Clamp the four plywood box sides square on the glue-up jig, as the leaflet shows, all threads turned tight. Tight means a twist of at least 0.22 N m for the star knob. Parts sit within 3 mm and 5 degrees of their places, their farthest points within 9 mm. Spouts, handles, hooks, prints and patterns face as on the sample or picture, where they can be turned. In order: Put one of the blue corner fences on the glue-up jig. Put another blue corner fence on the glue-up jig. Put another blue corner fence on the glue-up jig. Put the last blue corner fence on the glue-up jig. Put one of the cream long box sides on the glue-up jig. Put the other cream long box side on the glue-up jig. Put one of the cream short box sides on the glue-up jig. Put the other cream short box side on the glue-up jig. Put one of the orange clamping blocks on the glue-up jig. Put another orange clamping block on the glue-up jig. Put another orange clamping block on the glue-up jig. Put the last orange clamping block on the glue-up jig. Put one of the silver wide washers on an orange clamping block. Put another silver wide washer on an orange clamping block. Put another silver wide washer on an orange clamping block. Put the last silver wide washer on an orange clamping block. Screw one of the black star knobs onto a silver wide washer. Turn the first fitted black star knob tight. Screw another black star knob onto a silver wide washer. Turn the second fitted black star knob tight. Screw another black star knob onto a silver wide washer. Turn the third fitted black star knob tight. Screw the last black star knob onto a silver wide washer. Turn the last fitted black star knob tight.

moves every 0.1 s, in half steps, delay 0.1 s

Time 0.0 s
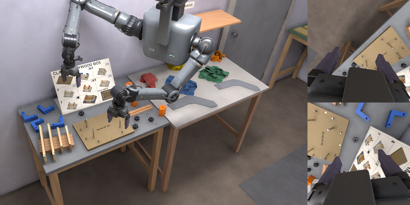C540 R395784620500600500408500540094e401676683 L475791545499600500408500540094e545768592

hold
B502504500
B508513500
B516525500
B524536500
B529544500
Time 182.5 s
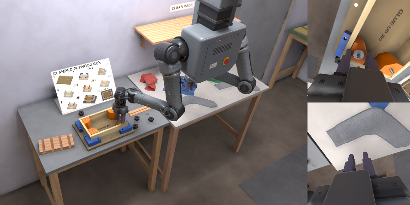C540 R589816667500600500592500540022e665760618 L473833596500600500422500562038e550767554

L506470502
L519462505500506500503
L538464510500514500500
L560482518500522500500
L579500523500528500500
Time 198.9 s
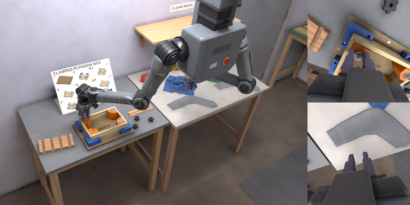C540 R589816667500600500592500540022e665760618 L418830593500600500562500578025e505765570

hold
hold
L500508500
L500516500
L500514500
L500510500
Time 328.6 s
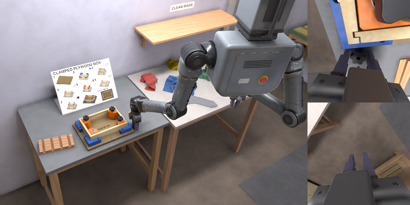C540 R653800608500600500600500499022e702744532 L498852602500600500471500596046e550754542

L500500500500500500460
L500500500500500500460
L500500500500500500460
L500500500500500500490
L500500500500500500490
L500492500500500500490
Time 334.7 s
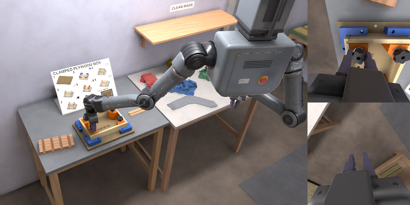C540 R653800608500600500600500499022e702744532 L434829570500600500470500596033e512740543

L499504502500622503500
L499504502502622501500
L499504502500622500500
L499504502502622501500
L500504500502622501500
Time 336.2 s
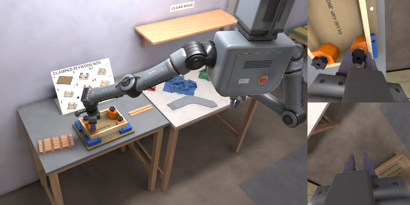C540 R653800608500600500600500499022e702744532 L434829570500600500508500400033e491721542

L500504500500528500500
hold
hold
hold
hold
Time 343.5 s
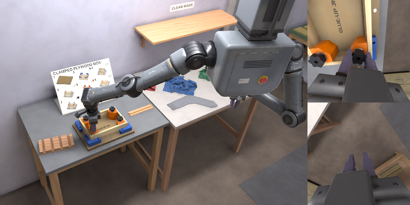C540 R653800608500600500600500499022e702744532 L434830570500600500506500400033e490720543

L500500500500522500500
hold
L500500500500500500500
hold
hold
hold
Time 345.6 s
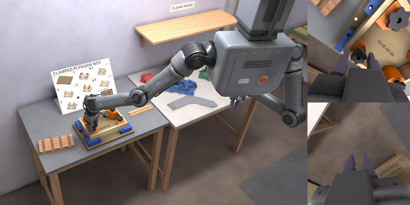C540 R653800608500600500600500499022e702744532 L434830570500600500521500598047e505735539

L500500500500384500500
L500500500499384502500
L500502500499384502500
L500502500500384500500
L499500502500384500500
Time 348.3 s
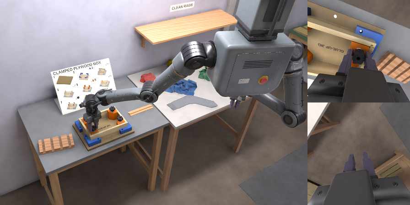C540 R653800608500600500600500499022e702744532 L434830570500600500419500442033e516741556

L500500500500618500500
L500500500500618500500
L500500500500620500500e487496462
L500500500500620500500
L500500500500618500500
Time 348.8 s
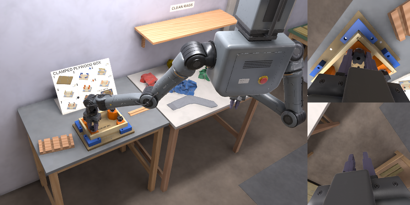C540 R653800608500600500600500499022e702744532 L434830570500600500412500548033e515742547

L500500500500618500500
L500500500500618500500
L500500500500618500500
L500500500500618500500
L500500500500620500500
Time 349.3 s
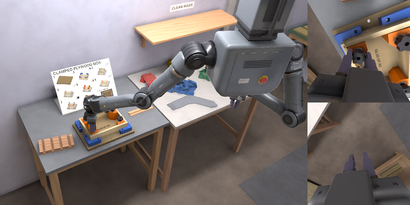C540 R653800608500600500600500499022e702744532 L434830570500600500505500600033e507737540

L500500500500620500500
L500500500500618500500
L500500500500616500500
L500500500500616500500
L500500500500618500500
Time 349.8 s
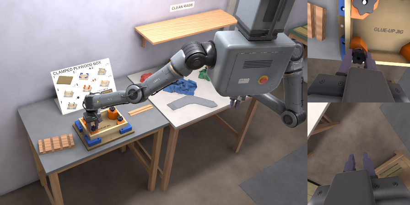C540 R653800608500600500600500499022e702744532 L434830570500600500596500528033e497727539

L500500500500618500500
L500500500500618500500
L500500500500618500500
L500500500500616500500
L500500500500616500500
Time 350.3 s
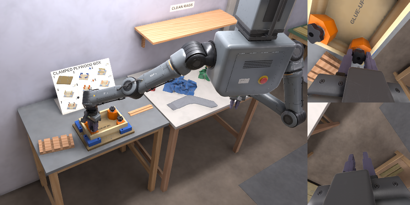C540 R653800608500600500600500499022e702744532 L434830570500600500566500425033e492722542

L500500500500618500500
L500500500500610500514
L500500500500568500500
hold
hold
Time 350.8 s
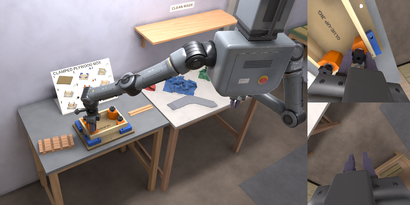C540 R653800608500600500600500499022e702744532 L434830570500600500488500401033e490720544

hold
L500500500500500500500
hold
hold
L500500500500450500500
L500500500500400500500
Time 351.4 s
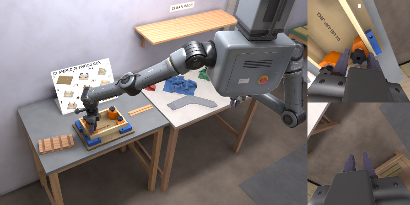C540 R653800608500600500600500499022e702744532 L434830570500600500501500400047e491720543

L500500500500384500500e511518486
L499500502500382500500
L500500500500382500500
L500500500500384500500
L500500500500382500500
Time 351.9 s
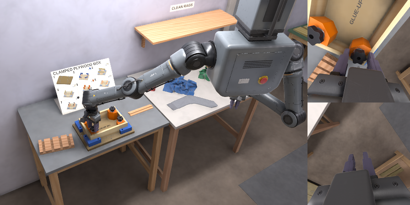C540 R653800608500600500600500499022e702744532 L434830570500600500590500457047e494724540

L500502500500382500500
L500500500500384500500
L500500500500382500500e528528491
L500500500500382500500
L500502500500384500500
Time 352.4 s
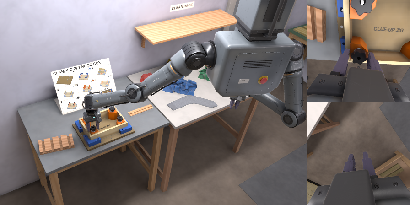C540 R653800608500600500600500499022e702744532 L434830570500600500577500563047e500730539

L497500500500384500500
L500500500500382500500
L502500501500382500500
L500500500499382502500
L500500500499384502500
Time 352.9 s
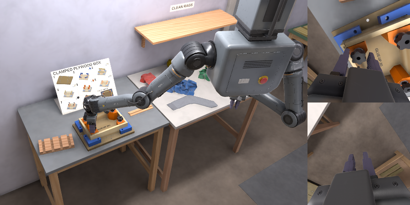C540 R653800608500600500600500499022e702744532 L434830570500600500476500597047e509738541

L500502500500384500500
L500502500500384500500
L500500500499384502500
L500500500499384502500
L500500500500384500500
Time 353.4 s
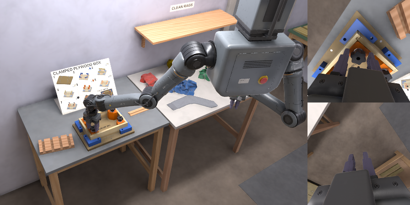C540 R653800608500600500600500499022e702744532 L434830570500600500405500531047e515742547

L499498502500384500500
L500500500499384502500
L500500500497384500500e495488532
L500500500498384499500
L498498499500384500500
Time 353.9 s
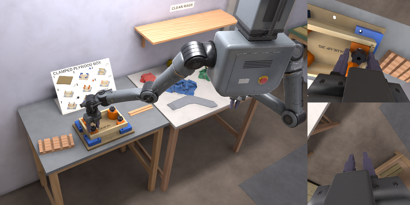C540 R653800608500600500600500499022e702744532 L434830570500600500430500428047e516740557

L500500500500392500460
L500500500498434499460
L500500500497478500460
L501500498
hold
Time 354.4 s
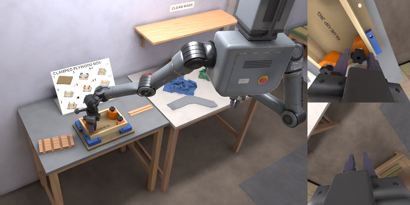C540 R653800608500600500600500499022e702744532 L434830570500600500487500401040e511735564

L500500500500502500466
hold
hold
L497500500500548500500e512514482
L497500500500598500500
L497500500500616500500
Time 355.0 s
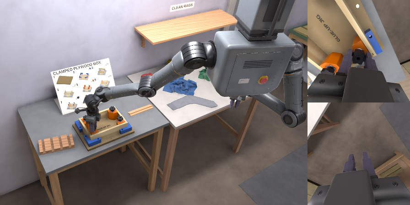C540 R653800608500600500600500499022e702744532 L434830570500600500473500404033e513737562

L497500500500618500500
L499500502500618500500
L499500502500618500500
L499500502500618500500
L499500502500618500500
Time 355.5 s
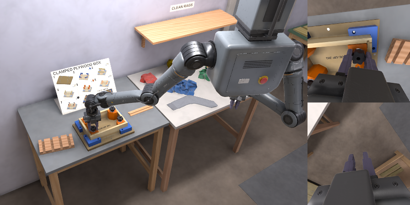C540 R653800608500600500600500499022e702744532 L434830570500600500400500492033e516742551

L499500502500616500500e487498462
L499500502500616500500
L500500500499616502500
L500500500499616502500
L500500500499614502500
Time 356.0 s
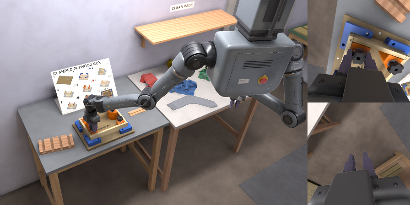C540 R653800608500600500600500499022e702744532 L434830570500600500440500580033e513741544

L500500500499614502500
L502500501499616502500
L502500501499616502500
L500500500500616500500
L500500500500616500500
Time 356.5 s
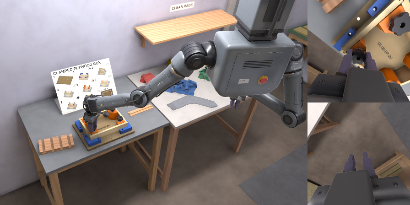C540 R653800608500600500600500499022e702744532 L434830570500600500554500584033e501732539

L500500500500614500500
L500500500500614500500
L500500500500614500500
L500500500500616500500
L500500500500616500500
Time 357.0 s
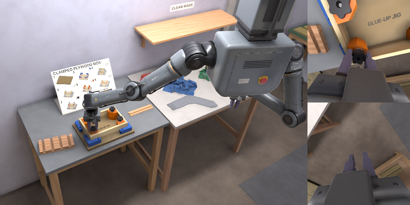C540 R653800608500600500600500499022e702744532 L434830570500600500600500502033e496726540

L500500500500614500500
L500500500500616500500
L500500500500614500500
L498500499500604500500
L498500499500590500500
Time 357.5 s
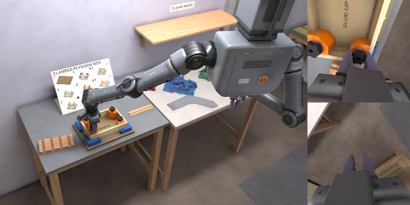C540 R653800608500600500600500499022e702744532 L434830570500600500547500412033e492722542

L498500499500576500500
L500500500500564500500
L500500500500550500500
L500500500500540500500
L500500500500524500500
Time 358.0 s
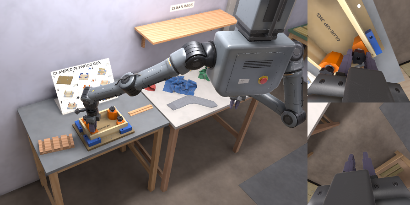C540 R653800608500600500600500499022e702744532 L434830570500600500482500402033e490720544

hold
L500500500500506500500
hold
hold
L500500500500504500514
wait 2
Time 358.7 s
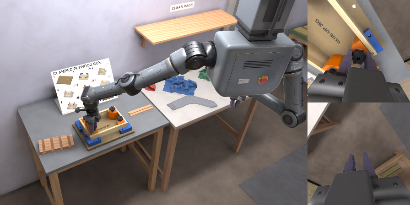C540 R653800608500600500600500499022e702744532 L434830570500600500473500404033e490719544

L500500500500504500500
L500498500500502500500
L500494500500492500500
L498490499500478500500
L500482500500460500500
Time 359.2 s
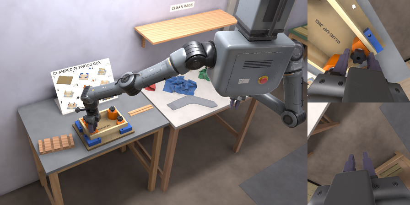C540 R653800608500600500600500499022e702744532 L434830570500600500474500403047e490719543

L502472501500446500540
L500462500500438500540e503504458
L498454499500434500540
L500452500500434500540
L500454500500436500539
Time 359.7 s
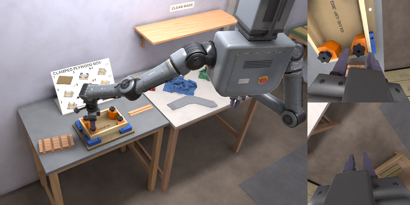C540 R653800608500600500600500499022e702744532 L434821570500600500524500403055e490719533

L500460500500444500500
L500468500500456500500
L502478501501470498500
L502488501501482498500
L500496500498490499500
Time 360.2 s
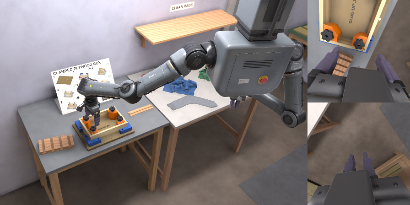C540 R653800608500600500600500499022e702744532 L434811570500600501566501425094e491719528

hold
L500500500500500500500
hold
hold
hold
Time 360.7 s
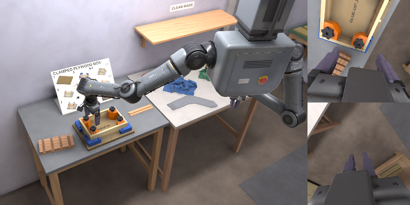C540 R653800608500600500600500499022e702744532 L434810570500600500569500427094e490719528

hold
hold
hold
hold
hold
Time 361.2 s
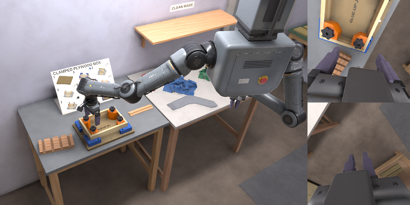C540 R653800608500600500600500499022e702744532 L434811570500600500568500427094e490719528

hold
hold
hold
hold
hold
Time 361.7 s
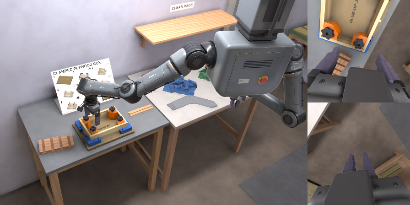C540 R653800608500600500600500499022e702744532 L434811570500600500568500427094e490719528

done
